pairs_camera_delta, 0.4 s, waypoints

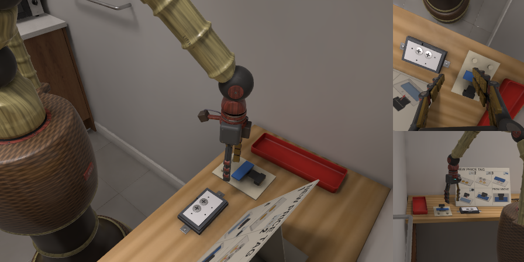R 98 102 864, 2 77 64, 28 -62 73, 72. Camera 729, -2 -77 -64

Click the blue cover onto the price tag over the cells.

position x=+46 y=-15 z=+42 rotation rx=+0.7 ry=+13.6 rz=+10.7 grip=+27
